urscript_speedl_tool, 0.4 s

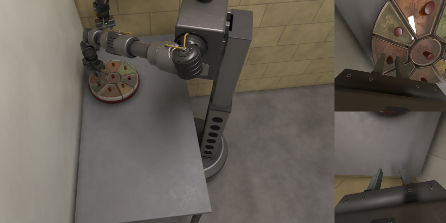R -376 1131 1303, 0 100 0, -93 0 -37, 44. L -417 1184 1025, 0 100 0, 89 1 -46, 28. Base. Camera 1257, 0 84 54, 100 0 0

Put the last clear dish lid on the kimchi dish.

speedl(in_tool([0.000, 0.000, 0.000, 0.00, 0.00, 0.00]), a=5) # right
rq_move(153) # right
speedl(in_tool([-0.001, 0.000, -0.050, 0.01, -0.01, 0.00]), a=5) # left
rq_move(150) # left
set_base([0.000, 0.000, 0.000])
